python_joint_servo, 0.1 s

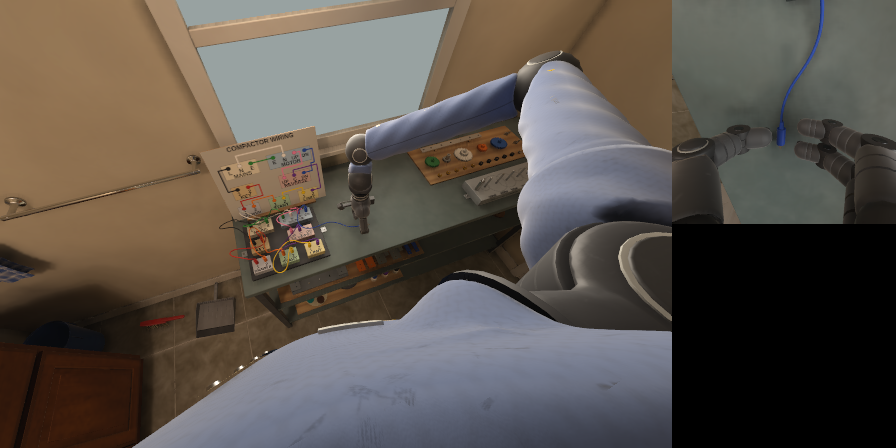R joints 79 47 -114 112 -67 -21 164, 586 -296 888, -2 -9 -100, 98 -18 0, 27, tips 0 -26 159, 15 25 160, -15 24 160. Torso joints 932. Base. Head -19 58. Camera 122 -30 1733, 49 -17 -85, -33 -94 0
arm.servo_j([1.376, 0.817, -1.996, 1.959, -1.178, -0.358, 2.871])
arm.gripper.move(0.027)
arm.move_thumb(0.000, -0.026, 0.159)
arm.move_index(0.015, 0.025, 0.160)
arm.move_middle(-0.015, 0.024, 0.160)
torso.move(0.932)
base.move(0.000, 0.000, 0.000)
head.move(-0.335, 1.017)

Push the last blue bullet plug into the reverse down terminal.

arm.servo_j([1.368, 0.814, -1.997, 1.954, -1.172, -0.365, 2.868])
arm.gripper.move(0.020)
arm.move_thumb(0.000, -0.021, 0.159)
arm.move_index(0.015, 0.020, 0.160)
arm.move_middle(-0.015, 0.019, 0.160)
